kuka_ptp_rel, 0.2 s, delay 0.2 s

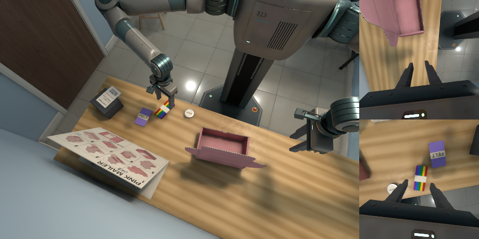R joints 85 72 -101 137 71 -79 87, 418 -357 924, 9 -3 -100, -35 -94 0, 75. L joints 104 47 -97 127 99 -87 -5, 477 210 1069, 0 0 -100, -99 -12 0, 40. Torso joints 755. Base. Camera 794 -88 1753, -35 -18 -92, -37 93 -5

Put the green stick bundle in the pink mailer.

R: PTP_REL {A1 -0.05, A2 0.10, A3 -0.03, A4 0.03, A5 -0.09, A6 0.06, A7 -0.05}
L: PTP_REL {A1 0.05, A2 0.01, A3 0.01, A4 0.10, A5 0.02, A6 -0.01, A7 0.09}
